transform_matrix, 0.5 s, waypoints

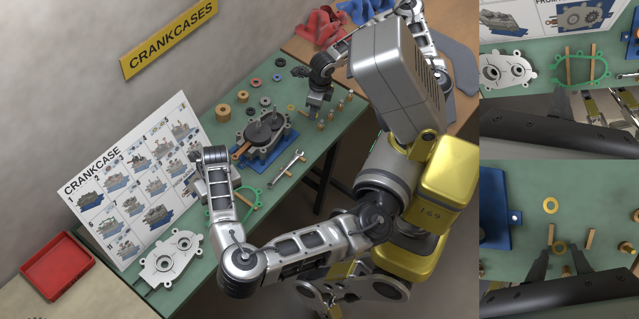R 352 -250 24, 0 0 -100, 16 -99 0, 43. L 408 246 131, 0 0 -100, -49 -87 0, 0. Base. Camera 40 769 1282, 28 -48 -83, -87 -50 0
right matrix: 0.987 0.160 -0.003 0.352 0.160 -0.987 0.003 -0.250 -0.002 -0.004 -1.000 0.024; gripper: 0.043
left matrix: 0.870 -0.493 -0.003 0.408 -0.493 -0.870 0.000 0.246 -0.003 0.001 -1.000 0.131; gripper: 0.000
base: 0.000 0.000 0.000

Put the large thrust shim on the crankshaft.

right matrix: 0.987 0.160 -0.001 0.352 0.160 -0.987 0.004 -0.250 -0.001 -0.004 -1.000 0.011
